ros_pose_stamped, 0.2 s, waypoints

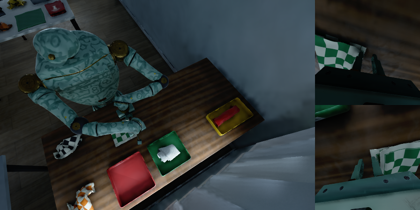R 481 119 40, -12 0 -99, 0 -100 0, 24. L 356 111 40, 12 0 -99, -1 100 0, 26. Base. Camera 763 118 1005, -37 21 -91, 50 87 0
right_pose: {position: {x: 0.4805, y: 0.1191, z: 0.0400}, orientation: {x: 0.998, y: -0.002, z: -0.060, w: 0.000}}
right_gripper: {position: 0.0243}
left_pose: {position: {x: 0.3559, y: 0.1114, z: 0.0395}, orientation: {x: -0.004, y: 0.998, z: -0.002, w: 0.059}}
left_gripper: {position: 0.0259}
base: {forward: 0.0000, left: 0.0000, turn_left: 0.000}

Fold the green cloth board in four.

right_pose: {position: {x: 0.4799, y: 0.1098, z: 0.0650}, orientation: {x: 0.999, y: -0.002, z: -0.039, w: -0.001}}
right_gripper: {position: 0.0435}
left_pose: {position: {x: 0.3570, y: 0.1064, z: 0.0654}, orientation: {x: -0.004, y: 0.999, z: -0.002, w: 0.037}}
left_gripper: {position: 0.0373}
base: {forward: 0.0001, left: 0.0000, turn_left: 0.000}
